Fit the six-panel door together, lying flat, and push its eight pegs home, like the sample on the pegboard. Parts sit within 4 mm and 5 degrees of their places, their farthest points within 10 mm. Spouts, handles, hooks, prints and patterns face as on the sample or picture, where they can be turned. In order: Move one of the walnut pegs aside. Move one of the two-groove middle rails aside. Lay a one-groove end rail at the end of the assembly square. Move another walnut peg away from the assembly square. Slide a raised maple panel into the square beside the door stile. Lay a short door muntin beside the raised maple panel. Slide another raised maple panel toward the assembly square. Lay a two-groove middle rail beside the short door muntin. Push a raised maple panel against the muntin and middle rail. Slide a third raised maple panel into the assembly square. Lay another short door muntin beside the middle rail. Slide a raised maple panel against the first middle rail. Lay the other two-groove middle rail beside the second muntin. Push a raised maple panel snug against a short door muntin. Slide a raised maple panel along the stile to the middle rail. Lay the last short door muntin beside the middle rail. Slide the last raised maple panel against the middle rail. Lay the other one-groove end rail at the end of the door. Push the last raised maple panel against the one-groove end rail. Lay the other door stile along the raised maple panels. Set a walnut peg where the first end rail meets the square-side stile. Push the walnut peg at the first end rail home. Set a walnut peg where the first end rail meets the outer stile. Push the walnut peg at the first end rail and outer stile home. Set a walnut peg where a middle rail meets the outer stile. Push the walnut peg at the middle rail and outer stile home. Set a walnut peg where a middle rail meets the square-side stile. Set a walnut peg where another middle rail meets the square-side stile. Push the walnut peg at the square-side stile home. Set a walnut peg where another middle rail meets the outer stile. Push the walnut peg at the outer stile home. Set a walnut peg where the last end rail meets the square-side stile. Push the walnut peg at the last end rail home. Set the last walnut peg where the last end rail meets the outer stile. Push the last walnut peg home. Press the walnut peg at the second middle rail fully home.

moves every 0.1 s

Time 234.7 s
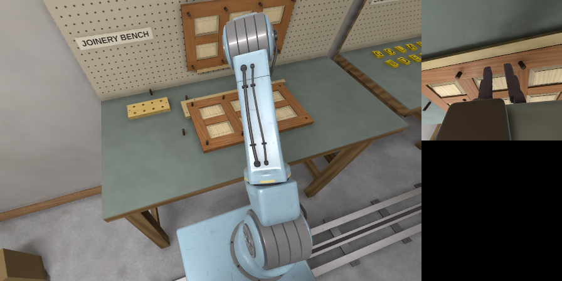C553 R529643430497599512595500530020e517555353

R441500499503500501500e468499491
R440500499503500501500
R439500498502500501500
R439501499502500501500
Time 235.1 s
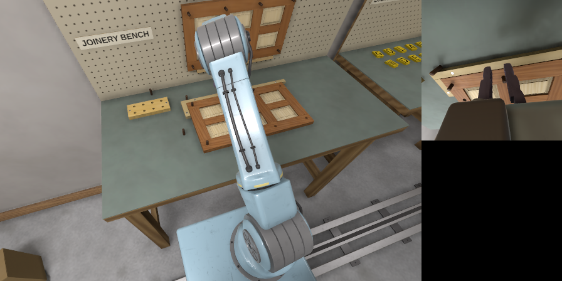C553 R506643430495599516595500530020e503556350

R438501499503500501500
R439501499503500501500
R440500499503500501500
R440500499503500501500
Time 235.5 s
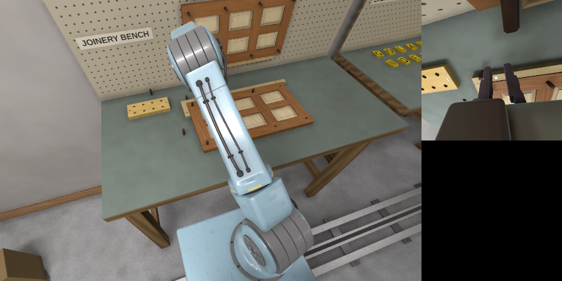C553 R475643430494598520595500530020e489560346

R440501499503500501500
R440501499503500501500
R440500499503499501500e470524494
R443500499503499501500
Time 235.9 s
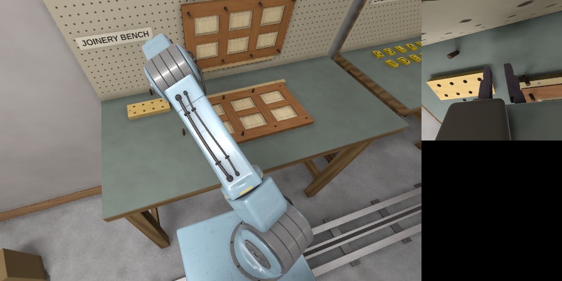C553 R449643430493597524595499531020e476569343

R447501499502500501500
R462503500
R475505500501500501500
R489503500
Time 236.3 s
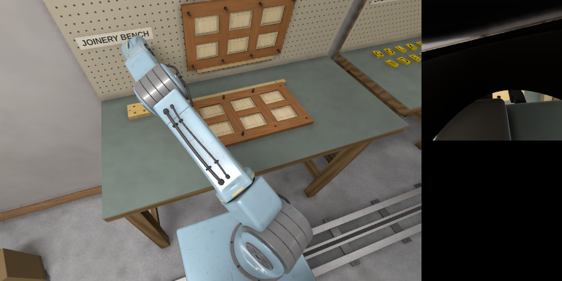C553 R431644429492596526595500531020e469579343

hold
hold
hold
R499507502
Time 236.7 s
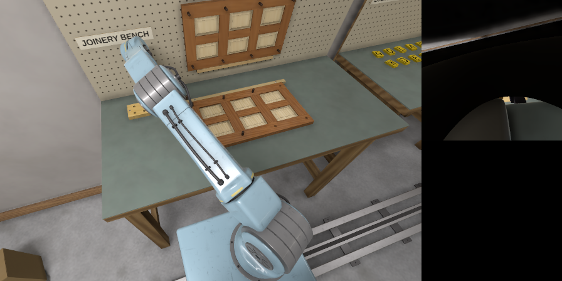C553 R430645429491596527595500531020e469580343

R499513504
R499516505
R500514504
R501509503
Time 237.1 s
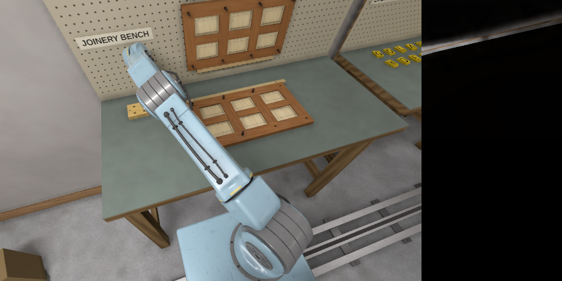C553 R430651431491596527595500531020e469584346

hold
hold
hold
R500500500500500499480
hold
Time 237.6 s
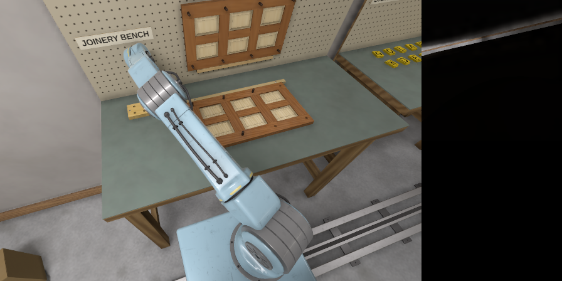C553 R430651431492596527595500531019e469585346

R499500500500500500500
R500500500
hold
hold
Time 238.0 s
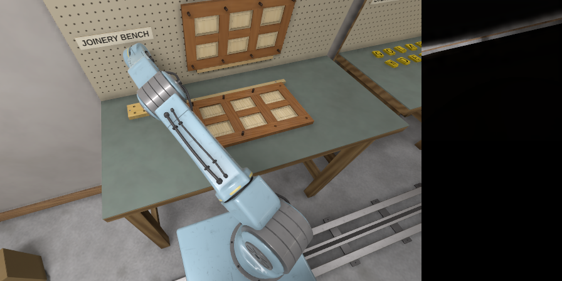C553 R430651431492596527595500531008e469585346

hold
hold
R501491497
R502480495
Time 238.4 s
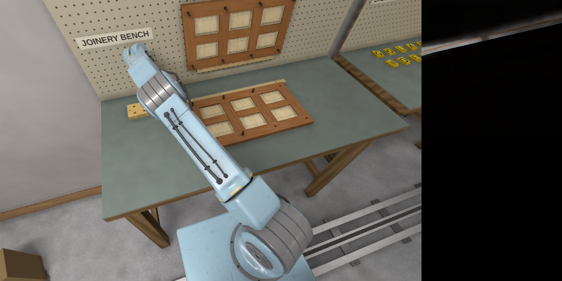C553 R430650431492596527595500531008e469584345

R503471495
R508472496
R521481491
R534492486
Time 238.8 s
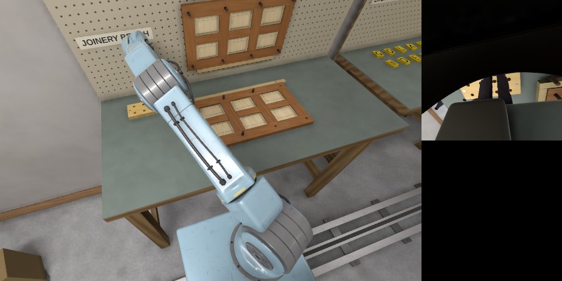C553 R435639428492596527595500531008e471573341

R544498483
R551500481
R556500478e522462485
R558500477
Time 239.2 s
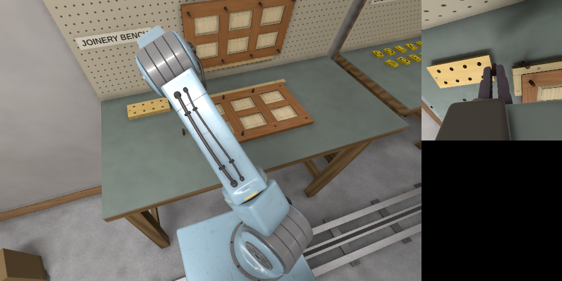C553 R453639421491596527595500531008e479555335

R560500477
R561500477
R560500477
R558500478
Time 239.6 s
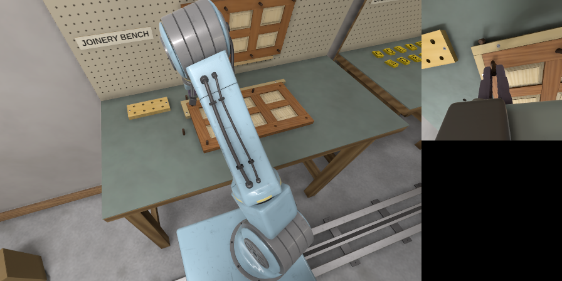C553 R483639410492596527595500530008e494541331

R559500478
R560500477
R560500477
R559500478
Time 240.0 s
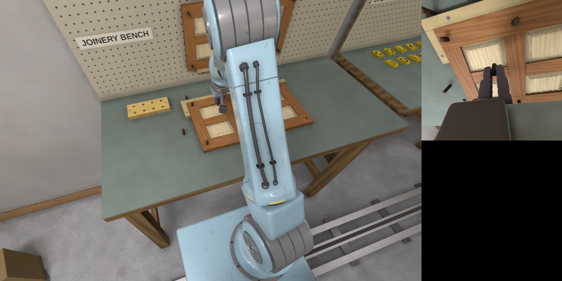C553 R509639399492596527595499530008e512532328

R560500478
R559500478
R559500478e537491492
R559500478500500501500e536493491
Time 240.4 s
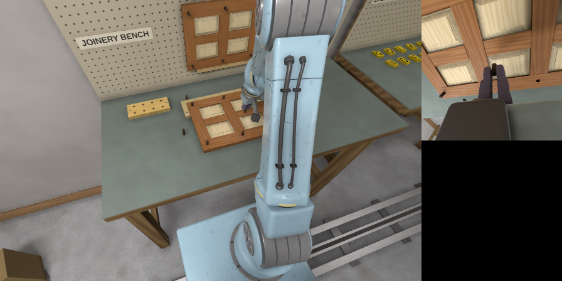C553 R536639389492596527595499530008e529528324

R557501479e536496492
R554504480
R542507484
R528509490
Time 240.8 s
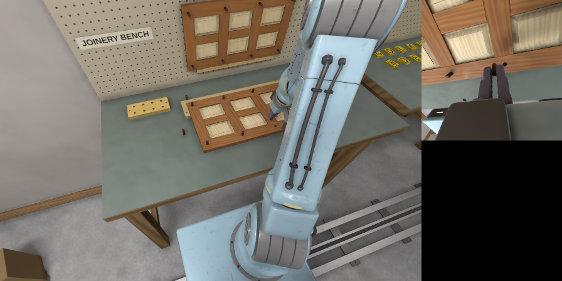C553 R558640381491596527595500530008e544527321

R514507495
R505503498
hold
hold
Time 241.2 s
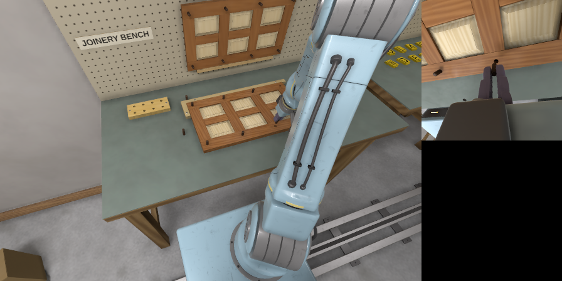C553 R562642379492596527595500530008e547527322

R501507500
R502514500
R502516501
R501513500
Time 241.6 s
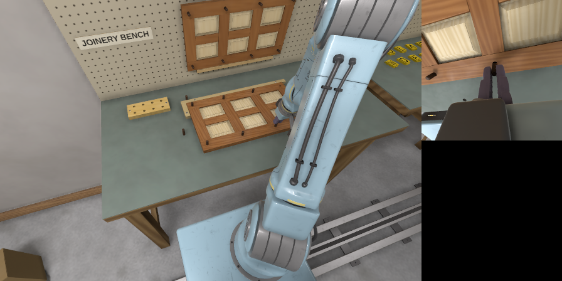C553 R563647379492596527595500530008e550530325

R500512500
R500514499500500499500
R500512500
hold
